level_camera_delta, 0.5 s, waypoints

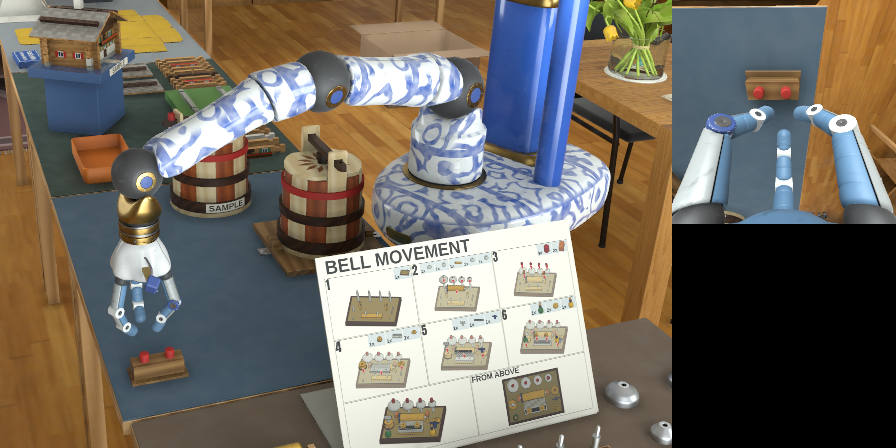R -269 810 1267, -2 100 -1, -99 -1 15, 27, tips 0 -22 146, 18 11 147, -18 11 147. Base. Camera 899, 2 44 90, 100 -4 0

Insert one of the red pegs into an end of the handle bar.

R493517497498513500501t500500500i500500500m500500500 B500500500
